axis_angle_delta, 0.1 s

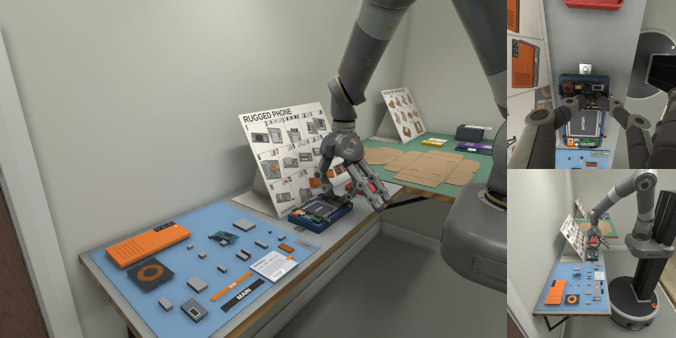R 433 -46 852, 0 0 -100, -100 6 0, 18, tips 0 -21 176, 30 124 157, 0 20 178, -30 125 157. Base. Camera 131 664 1183, 61 -72 -33, -76 -65 -1

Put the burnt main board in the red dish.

position: 0.0 0.0 -0.4; rotation: -0.16 -0.93 -0.34 0.1; gripper: 1.9; thumb: 0.0 0.0 0.0; index: 0.0 0.0 0.0; middle: 0.0 0.0 -0.1; ring: 0.0 0.0 0.0
base: 0.0 0.0 0.0
